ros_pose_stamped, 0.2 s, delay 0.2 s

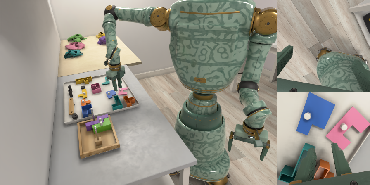R 284 -438 827, 0 -1 -100, -99 12 0, 30. L 401 254 710, 0 0 -100, 0 -100 0, 110. Base. Camera 1103 162 1373, -75 -42 -51, -45 89 -7
right_pose: {position: {x: 0.2836, y: -0.4379, z: 0.8268}, orientation: {x: 0.662, y: -0.750, z: 0.005, w: 0.002}}
right_gripper: {position: 0.0296}
left_pose: {position: {x: 0.4012, y: 0.2540, z: 0.7095}, orientation: {x: 1.000, y: 0.000, z: 0.000, w: 0.000}}
left_gripper: {position: 0.1100}
base: {forward: 0.0000, left: 0.0000, turn_left: 0.000}

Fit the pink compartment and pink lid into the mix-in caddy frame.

right_pose: {position: {x: 0.2334, y: -0.4534, z: 0.8198}, orientation: {x: 0.694, y: -0.720, z: 0.004, w: 0.002}}
